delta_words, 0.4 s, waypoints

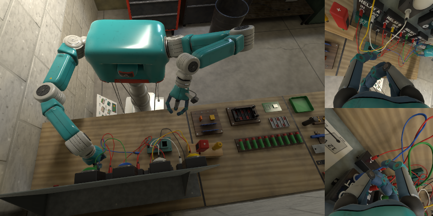R -288 827 101, 6 98 -18, 94 0 34, 0, tips 0 22 80, 16 0 123, 0 -7 98, -17 0 123. L 63 667 288, -18 80 -58, -24 -60 -76, 0, tips 0 -22 80, 15 0 123, 0 7 98, -15 0 123. Base. Camera 1860, 1 91 42, 100 -1 0

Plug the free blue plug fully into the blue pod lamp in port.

R right 2 down 2 near 1 tipaway 3 cw 5t500502505i501500500m500490489r500500500 L right 0t500499505i500500500m500509489r500500500 B500500500
